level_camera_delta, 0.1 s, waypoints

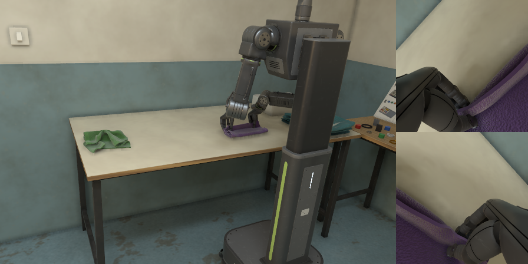R 360 641 1838, 7 99 -14, -44 16 88, 6, tips 14 23 105, 18 42 105, 1 41 106, -11 39 102, -23 40 92. L 211 642 1758, 7 99 -15, 43 -16 -89, 8, tips 13 -20 105, 17 -40 105, 2 -40 106, -11 -40 103, -23 -40 92. Base. Camera 658, 2 36 93, 100 -6 0

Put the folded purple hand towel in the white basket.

R504476493500500500494t501530489i497484492m503491495r500500499 L502477496508502504493t502472490i499514493m502508496r500502500l500499500 B500500500
